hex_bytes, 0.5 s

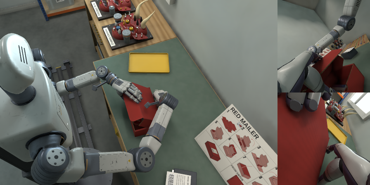R 110 1125 634, 0 100 0, -22 0 98, 96, tips 15 -16 120, 24 97 126, 6 106 125, -10 40 66, -21 39 60. L -35 1031 596, 56 68 -48, -53 74 42, 96, tips 16 9 123, 17 -108 123, 1 -103 125, -13 -106 122, -28 -105 102. Camera 1181, 0 84 54, 100 0 0

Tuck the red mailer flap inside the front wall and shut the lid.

8008008008008008000008008008007F67FD8018008008008008008008008008007FF7FB7FD8008008002447E87FB7FE8098118038347DA7F9800800800800800800
